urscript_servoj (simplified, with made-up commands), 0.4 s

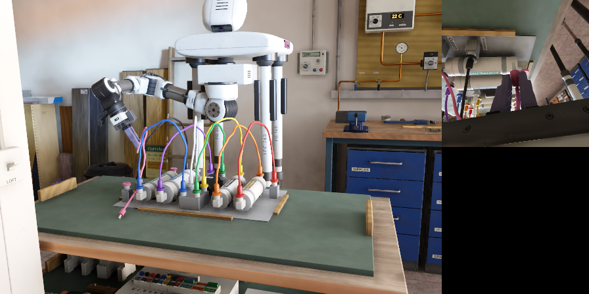R joints 105 105 -86 111 -46 93 81, 519 -229 180, -13 47 -87, -96 -28 -1, 13. Torso joints 669. Base. Camera 1785 527 429, -93 -32 -18, -32 95 -2
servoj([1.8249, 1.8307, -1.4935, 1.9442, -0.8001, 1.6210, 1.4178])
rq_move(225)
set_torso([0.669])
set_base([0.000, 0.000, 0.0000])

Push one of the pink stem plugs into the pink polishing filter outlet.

servoj([1.8483, 1.7502, -1.5596, 2.1681, -0.7462, 1.5102, 1.5077])
rq_move(254)
